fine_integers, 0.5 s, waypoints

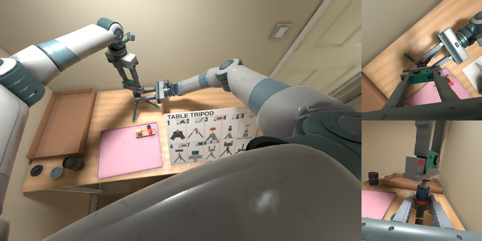R 713 -8 938, 30 94 -14, 95 -31 0, 40. L 714 -8 1053, 0 0 -100, -73 -69 0, 60. Base. Camera 118 -28 1610, 44 -20 -87, -40 -92 0
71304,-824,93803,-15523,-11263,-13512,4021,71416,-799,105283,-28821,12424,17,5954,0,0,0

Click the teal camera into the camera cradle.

71297,-819,93759,-15529,-11308,-13498,3060,71364,-788,103958,-28823,12428,18,4964,21,4,0
